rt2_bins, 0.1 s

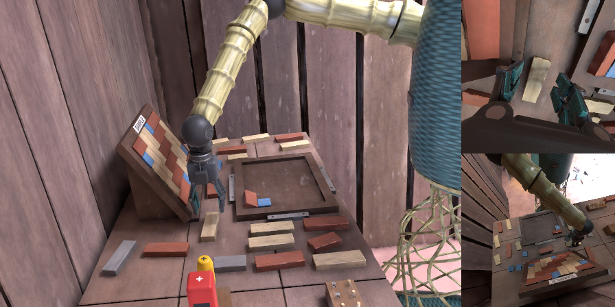R 734 111 68, -1 0 -100, -99 -16 1, 64. Base. Camera 408 971 642, 25 -87 -42, -97 -23 -10

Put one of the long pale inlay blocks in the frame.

0 128 128 127 128 128 128 110 128 128 128
